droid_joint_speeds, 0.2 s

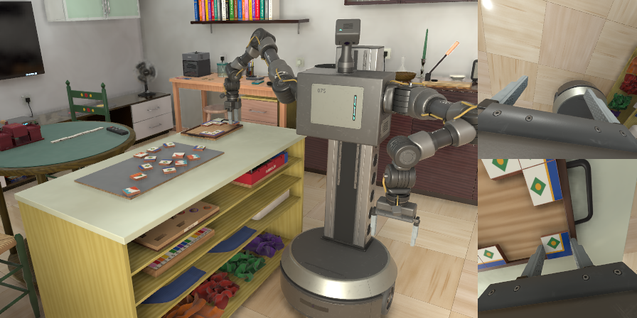R joints 47 143 -115 99 -33 26 -42, -143 -703 786, 0 0 -100, -100 -4 0, 49. L joints 94 48 -111 108 -72 -3 149, 480 344 686, 0 0 -100, 0 -100 0, 110. Torso joints 552. Base. Camera 1676 592 1375, -77 -54 -34, -56 83 -3

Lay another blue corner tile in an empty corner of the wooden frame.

[0.06, -0.04, -0.05, -0.02, 0.02, -0.05, 0.00, 0.65, 0.00, 0.00, 0.00, 0.00, 0.00, 0.00, 0.00, 0.00, 0.000, 0.000, 0.000, 0.00]
